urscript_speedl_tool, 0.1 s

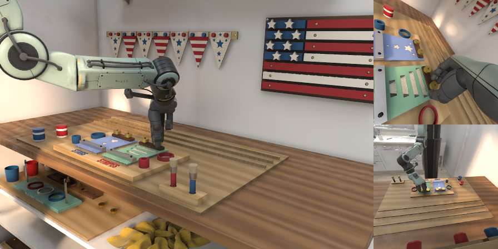R -87 315 1036, 0 100 3, -7 -3 100, 29, tips 19 32 149, 31 80 150, 9 80 150, -13 49 79. Base. Camera 380, 0 24 97, 100 -2 0

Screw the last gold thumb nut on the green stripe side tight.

speedl(in_tool([0.000, 0.004, 0.004, 0.02, 0.05, -1.39]), a=5)
rq_move(191)
set_thumb([0.000, 0.000, 0.000])
set_index([0.000, 0.000, 0.000])
set_middle([0.000, 0.000, 0.000])
set_ring([0.000, 0.000, 0.000])
set_base([0.000, 0.000, 0.00])
